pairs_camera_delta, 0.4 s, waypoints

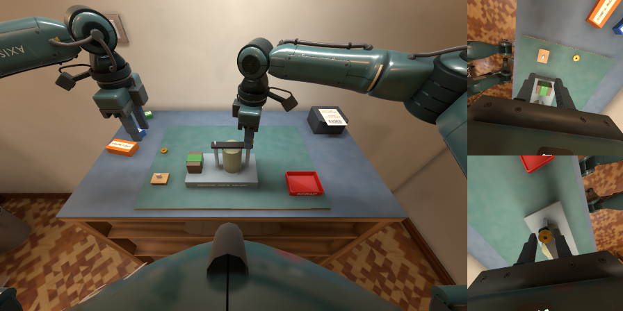R 44 -44 495, 0 69 72, -21 71 -68, 33. L -235 -63 444, 0 69 73, 0 -73 69, 38. Base. Head -1 46. Camera 492, 0 -69 -72

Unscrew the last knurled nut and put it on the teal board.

R: position x=+0 y=+0 z=+0 rotation rx=+0.0 ry=+38.7 rz=+40.4 | base forward=+0 left=+0 turn_left=+0.0
